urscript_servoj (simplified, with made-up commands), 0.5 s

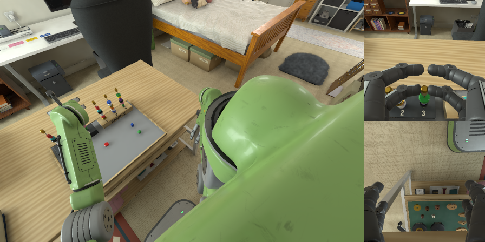R joints 51 -35 69 79 119 149 -21, 286 -450 -5, 0 0 -100, 1 100 0, 126, tips 18 -74 147, 18 74 147, -18 74 147, -18 -74 147. L joints -27 15 43 62 133 78 -87, 729 -29 190, 86 0 -51, -1 -100 -1, 4, tips 18 12 129, 18 -8 129, -18 -11 131, -18 12 130. Torso joints 631. Base. Camera 82 -56 669, 40 -44 -81, -74 -68 0
right: servoj([0.8874, -0.6047, 1.2069, 1.3719, 2.0759, 2.6024, -0.3736])
right: rq_move(0)
right: set_thumb([0.018, -0.074, 0.147])
right: set_index([0.018, 0.074, 0.147])
right: set_middle([-0.018, 0.074, 0.147])
right: set_ring([-0.018, -0.074, 0.147])
left: servoj([-0.4795, 0.2535, 0.7564, 1.0887, 2.3126, 1.3560, -1.5139])
left: rq_move(247)
left: set_thumb([0.018, 0.012, 0.129])
left: set_index([0.018, -0.008, 0.129])
left: set_middle([-0.018, -0.011, 0.131])
left: set_ring([-0.018, 0.012, 0.130])
set_torso([0.631])
set_base([0.000, 0.000, 0.0000])

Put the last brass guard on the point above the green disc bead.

left: servoj([-0.4792, 0.2482, 0.7433, 1.0883, 2.3166, 1.3349, -1.4978])
left: set_middle([-0.018, -0.006, 0.129])
left: set_ring([-0.018, 0.008, 0.128])
set_base([0.000, 0.000, -0.0001])
